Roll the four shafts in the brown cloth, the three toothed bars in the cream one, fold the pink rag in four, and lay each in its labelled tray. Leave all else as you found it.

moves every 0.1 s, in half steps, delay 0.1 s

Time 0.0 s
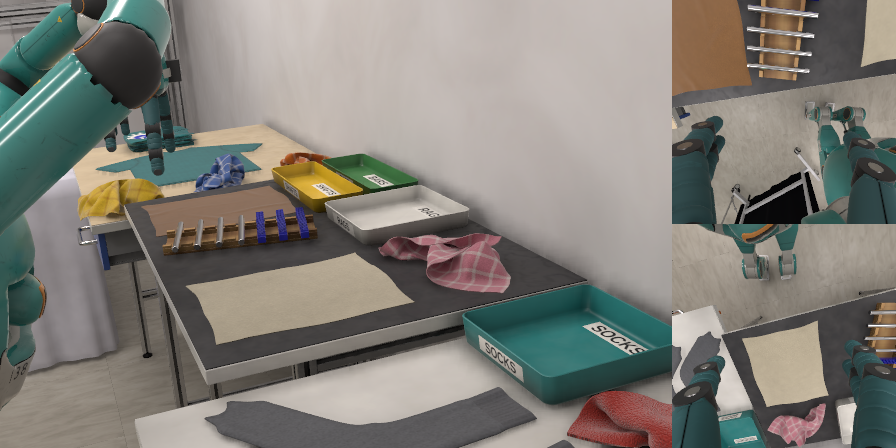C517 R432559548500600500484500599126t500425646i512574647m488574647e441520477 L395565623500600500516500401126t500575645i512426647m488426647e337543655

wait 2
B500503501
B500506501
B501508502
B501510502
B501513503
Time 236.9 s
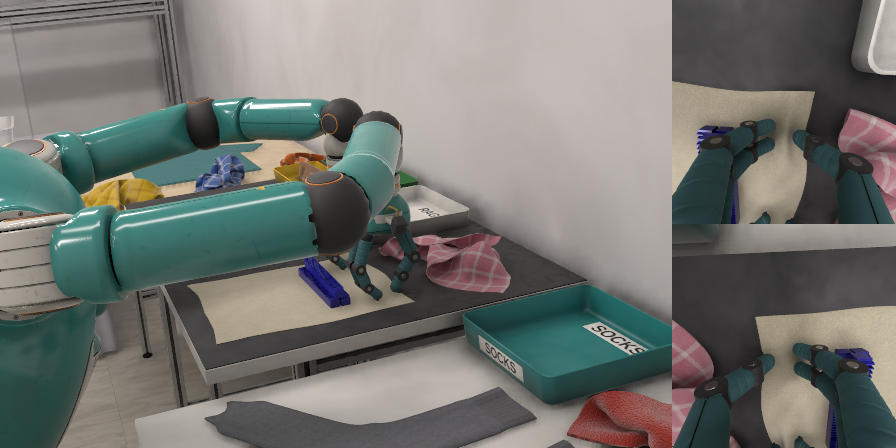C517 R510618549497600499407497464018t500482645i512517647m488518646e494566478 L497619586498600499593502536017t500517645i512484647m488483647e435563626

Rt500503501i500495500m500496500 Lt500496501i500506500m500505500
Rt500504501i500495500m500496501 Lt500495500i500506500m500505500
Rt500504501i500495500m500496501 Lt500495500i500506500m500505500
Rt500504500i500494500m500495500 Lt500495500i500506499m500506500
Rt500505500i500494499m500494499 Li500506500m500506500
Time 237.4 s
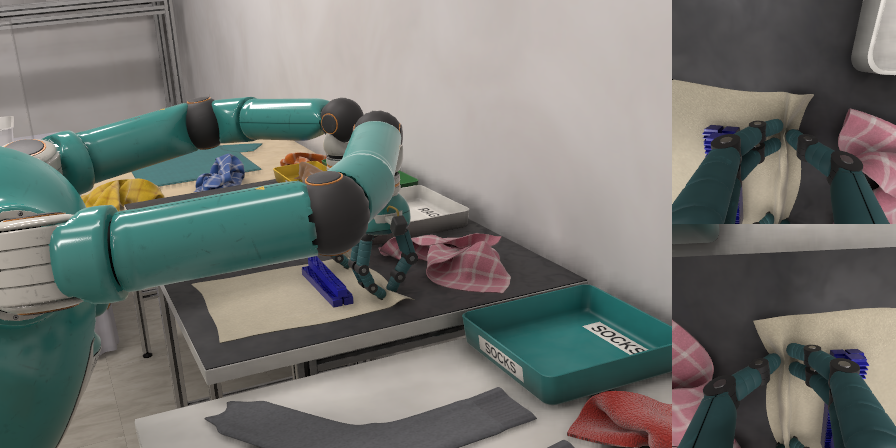C517 R510618549497600499407497464005t500489645i512510647m488512647e494566478 L497619586498600499593503536002t500510645i512492647m488490647e435563626

Rt500504500i500494499m500494499 Lt500496501i500506500m500506500
Rt500504501i500495500m500495500 Lt500496501m500506500
Rt500499500i500495500m500495500 Lt500497498i500504498m500504498
Rt500499500i500494500m500494500 Lt500490495i500510495m500510495
Rt500502499i500497499m500498499 Lt500484492i500515493m500514493
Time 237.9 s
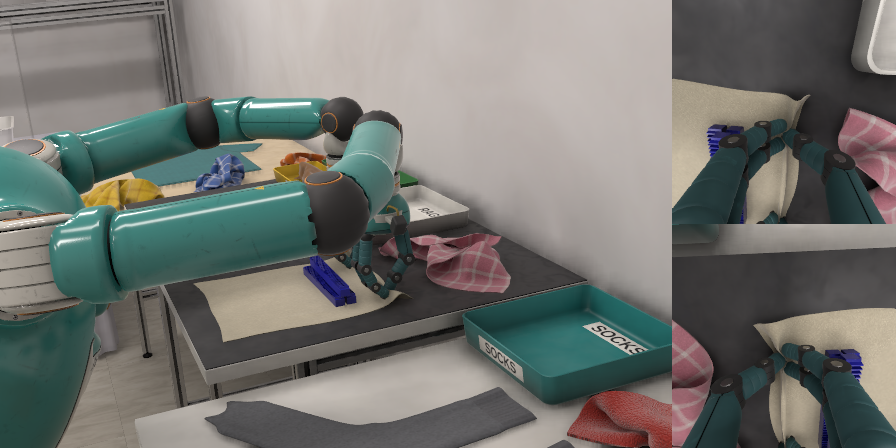C517 R510618549497600499407497464000t500493646i512505648m488506647e494566478 L497618586498600499593503536000t500507647i512495648m488495648e435563626

R502508500t500509497i500494497m500495497 L500508502t500482491i500516493m500515493
Rt500514494i500490495m500491495
Rt500517492i500487493m500488494 Lt500483492i500515493
hold
hold
R502508498
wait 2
R502510498
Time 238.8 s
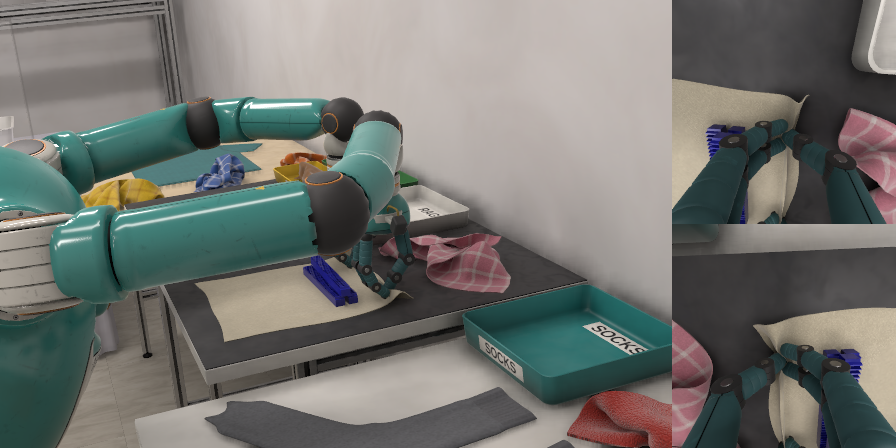C517 R510618549497600499407497464000t500493645i512504647m488505647e494566478 L497619586497600499593503536000t500507646i512496648m488496647e435563626

L498510502
hold
R502508498 L500508502500500502500
hold
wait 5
R500502498500500498500 L498504502502500498500
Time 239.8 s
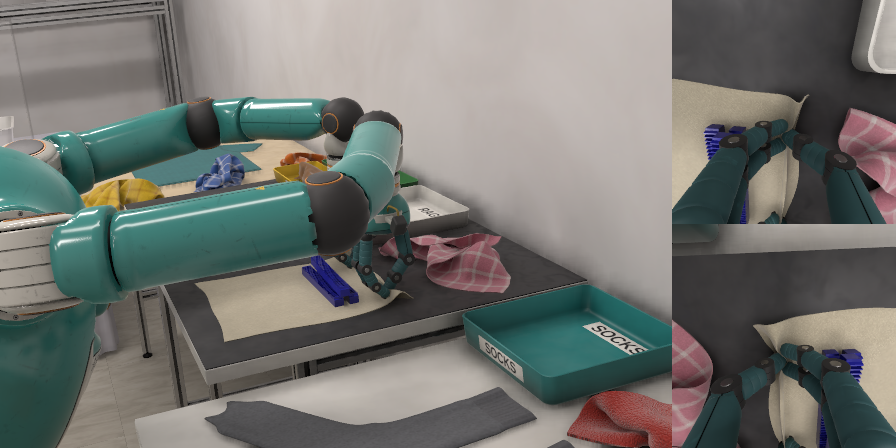C517 R510618549497600499407497464000t500493645i512504647m488505647e494566478 L497619586497600499593503536000t500507646i512496648m488496647e435563626

R497496496503500493500 L496496501503500493500
R495486495503500487500 L492488500504500489500
R493478495505502485500 L489480498505500487500
R491476496505500483500 L487478499507500484500
R489478494506500482500 L487478497506500482500
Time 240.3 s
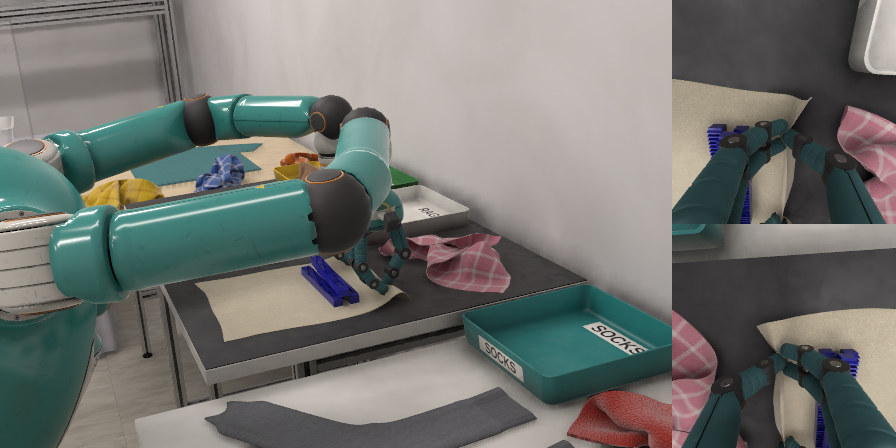C517 R509615549505600502407505464000t500493645i512504647m488505647e494565475 L496616585505600502593495535000t500507646i512496648m488496647e433562628

R484480493508500482500 L483480497508500480500
R482482492508500480500 L481482496508500480500
R482484492508500480500 L480486494508500480500
R482488492508500478500 L478490494508498480500
R480490490508500478500 L478492492508498478500
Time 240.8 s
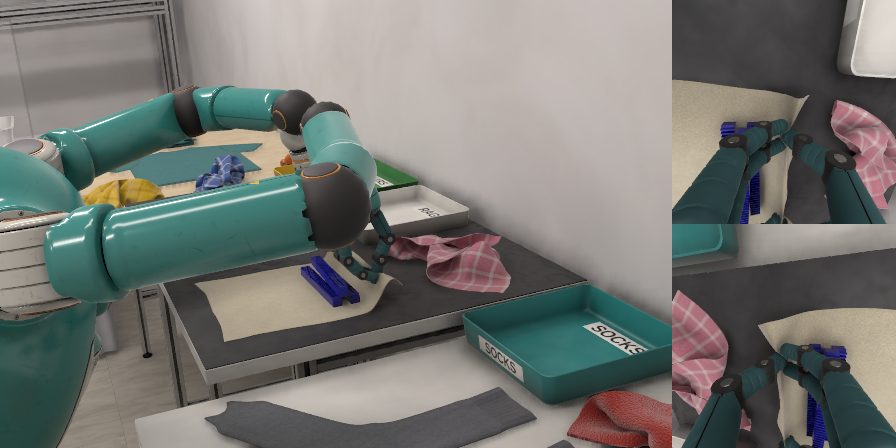C517 R505610547523597508409524465000t500493645i512504647m488505647e494561469 L492611584523597509591476534000t500507646i512496648m488496647e428558633

R478492490508500478500 L478492492509500476500
R478494490510502478500 L476494493509500476500
R478496490510502478500 L476498493508500478500e486492511
R475500489510500478500 L476502493508500478500e489494508
R475504489507500476500 L476504493510500478500e495500505
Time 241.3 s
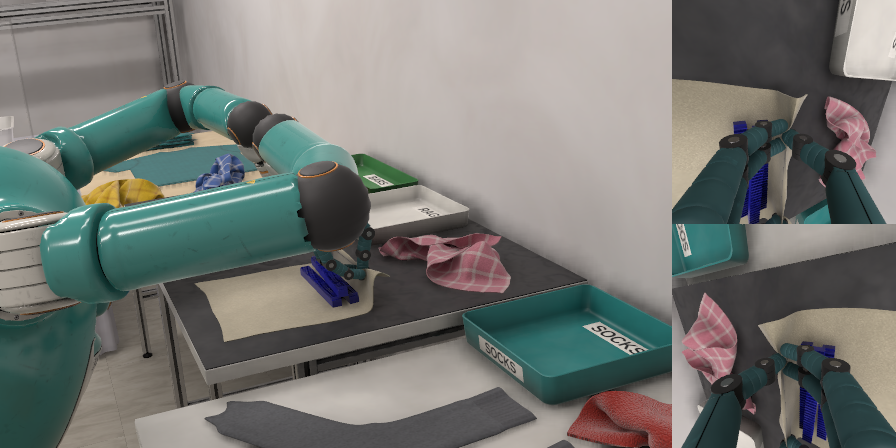C517 R500608545542589516417545468000t500493645i512504647m488505647e494560464 L487609582543589516583454532000t500507646i512496648m488496647e423557637

R476506491508500478500 L474508493510500478500e498506502
R476508491508500478500 L474510493510500478500e502506500
R477508488508500480500 L476506493508500480500
R477506488508500480500 L478506492506500482500
R482508492505500487500 L482508494505498487500
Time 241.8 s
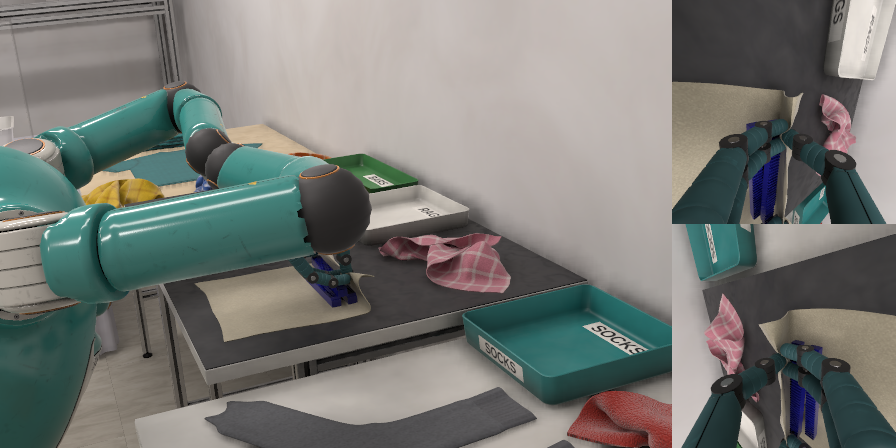C517 R494609543560577523428564472000t500494645i512504647m488505647e494561465 L481610579560577523572436527000t500506646i512496648m488496647e423557637

R489506494502500491500 L487506497504498491500
R495504497 L494504499503500495500
hold
hold
hold
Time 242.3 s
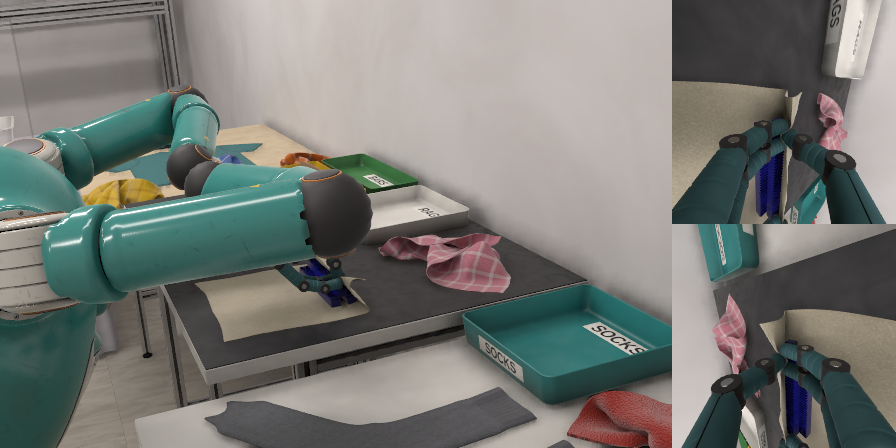C517 R491610542566571525434570474000t500494645i512504647m488505647e494563466 L478611578566571525566429525000t500506646i512496648m488496647e425559636

R502500500500500500500
hold
hold
hold
hold
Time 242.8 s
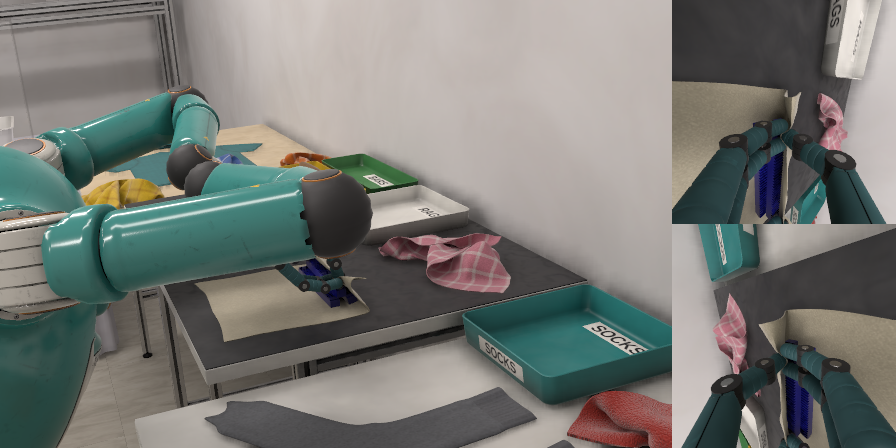C517 R491610542566571525434570474000t500494645i512504647m488505647e494563466 L478611578566571525566429525000t500506646i512496648m488496647e425559636

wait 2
Rt500513493i500489494m500490495 Lt500486493i500513494m500512494
R500502498t500502497i500500497m500500498 Lt500497496i500502497m500501497
Rt500489499i500512499m500512499 Lt500511499i500488499m500488499
Rt500483501i500517500m500516500 Lt500516500i500482499m500483500
R500500500t500484502i500516501m500515501 Lt500517501i500482500m500483500
